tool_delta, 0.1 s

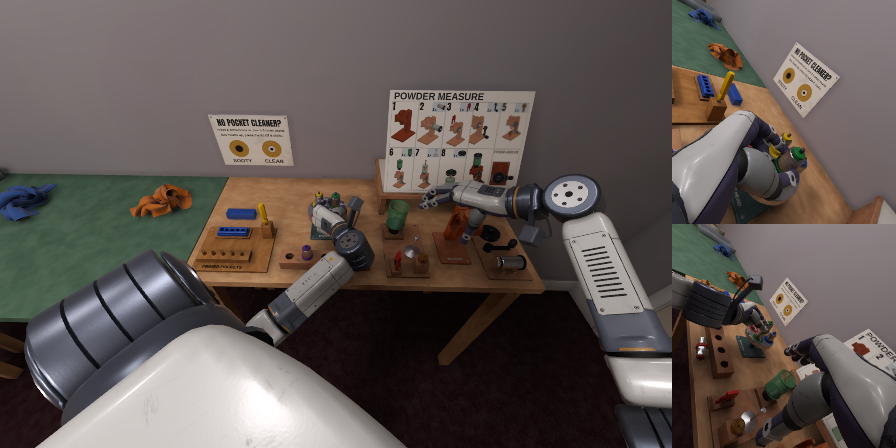R 242 429 412, -26 94 22, -71 -34 62, 96, tips 15 -12 123, 21 106 124, 4 106 125, -13 107 122, -28 104 102. L -3 519 572, 27 33 91, 96 1 -29, 10, tips 15 -30 124, 16 -64 125, 7 -45 63, -10 -43 56, -22 -42 51. Base. Head 42 47. Camera 1485, 0 73 69, 100 0 0

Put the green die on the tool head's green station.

R500500500 L500500500500500500490t504481494i502518494m500501501r500499500l500500500 B500500500 E499500
